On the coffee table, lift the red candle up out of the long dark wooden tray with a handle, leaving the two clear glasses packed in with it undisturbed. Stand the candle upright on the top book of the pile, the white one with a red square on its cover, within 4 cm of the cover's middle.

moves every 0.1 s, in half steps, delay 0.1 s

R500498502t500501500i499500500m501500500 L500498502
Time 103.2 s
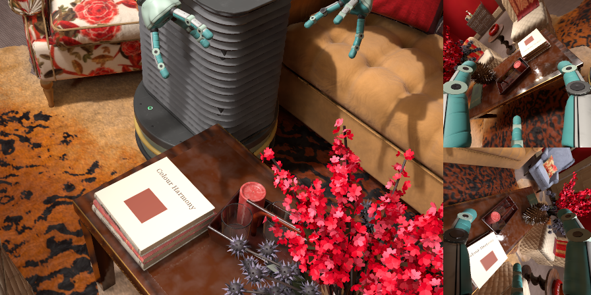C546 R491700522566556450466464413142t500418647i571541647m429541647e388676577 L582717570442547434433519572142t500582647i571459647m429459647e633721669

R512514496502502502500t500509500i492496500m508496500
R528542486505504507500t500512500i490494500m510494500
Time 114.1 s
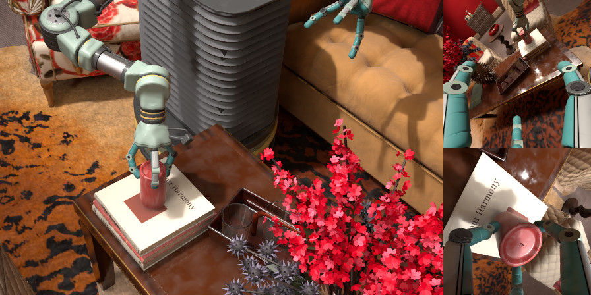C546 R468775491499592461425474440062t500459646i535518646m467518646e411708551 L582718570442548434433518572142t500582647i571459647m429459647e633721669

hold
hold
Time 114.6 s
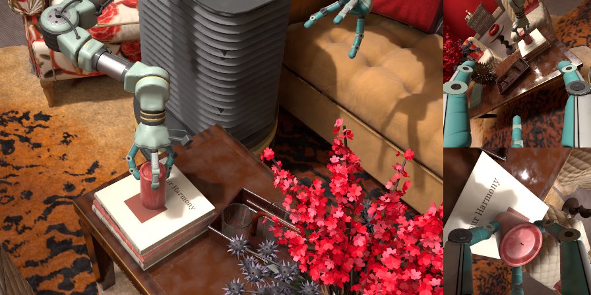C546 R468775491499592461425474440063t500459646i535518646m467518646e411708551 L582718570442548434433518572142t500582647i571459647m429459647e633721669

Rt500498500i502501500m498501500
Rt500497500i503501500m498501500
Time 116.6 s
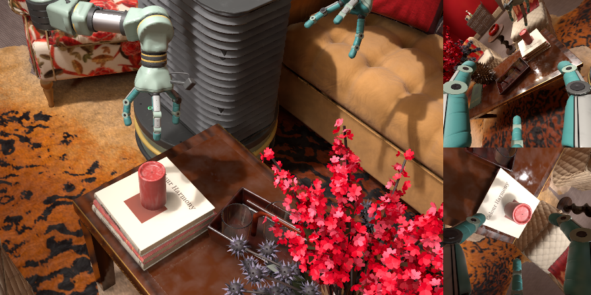C546 R469743508499592461425473440117t500433646i558533646m442533646e404694555 L582718570442548434433518572142t500582647i571459647m429459647e633721669

hold
hold
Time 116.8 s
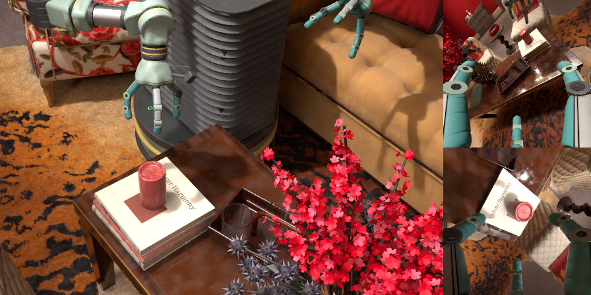C546 R469742509499592461425473439117t500433646i558533646m442533646e404694555 L582718570442548434433518572142t500582647i571459647m429459647e633721669

hold
hold
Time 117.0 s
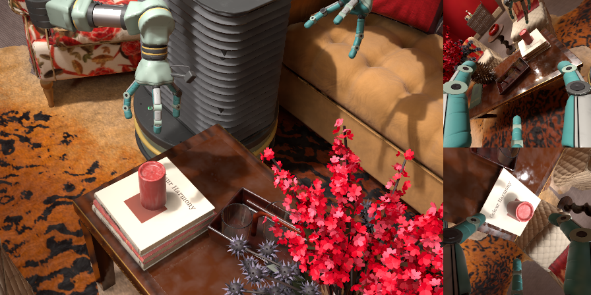C546 R469742509499592461425474439117t500433646i558533646m442533646e404694555 L582718570442548434433518572142t500582647i571459647m429459647e633721669

hold
hold
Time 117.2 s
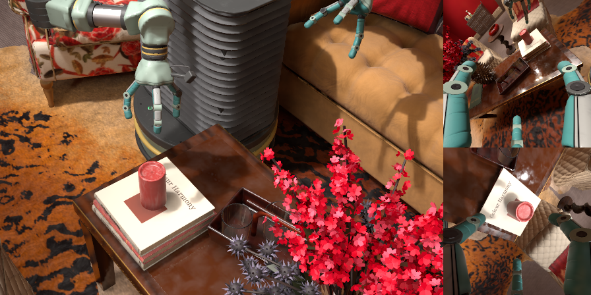C546 R469742509499592461425474439117t500433646i558533646m442533646e404694555 L582718570442548434433518572142t500582647i571459647m429459647e633721669

hold
hold
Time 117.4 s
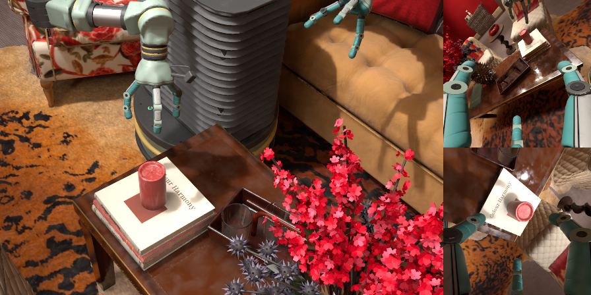C546 R469742509499592461425474439117t500433646i558533646m442533646e404694555 L582718570442548434433518572142t500582647i571459647m429459647e633721669

hold
hold
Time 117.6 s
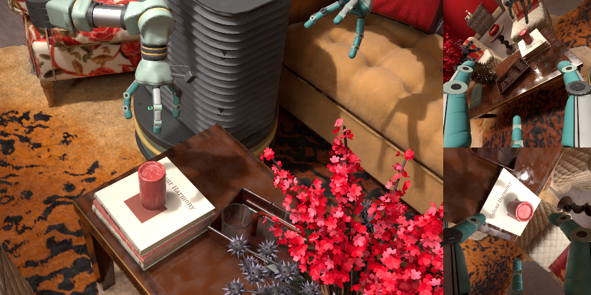C546 R469742509499592461425474439117t500433646i558533646m442533646e404694555 L582718570442548434433518572142t500582647i571459647m429459647e633721669

done
